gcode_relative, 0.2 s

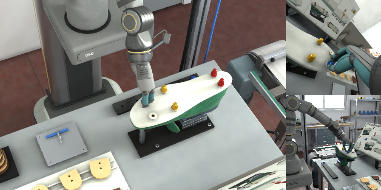R 475 1 192, 0 1 -100, 96 -29 0, 7, tips 12 29 104, 20 46 105, 5 51 106. Base. Camera 1105 -370 1223, -51 29 -81, 44 90 5

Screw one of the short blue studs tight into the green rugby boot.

G91 G1 X0.4 Y0.2 Z0.0 A0.1 B-0.2 C-19.1 S0.0
M100 (thumb) 0.6 -2.9 2.2
M100 (index) 0.6 2.4 1.0
M100 (middle) 0.3 0.6 1.1
